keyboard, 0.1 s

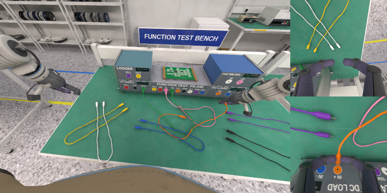R 477 479 347, 3 92 39, -100 0 7, 6, tips 0 -12 130, 0 11 131. L -335 341 305, 6 96 29, -98 0 20, 19, tips 0 18 130, 0 -17 130. Base. Camera 1384, 0 77 64, 100 0 0

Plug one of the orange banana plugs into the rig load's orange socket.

R> f1 w1 x6 L> x1
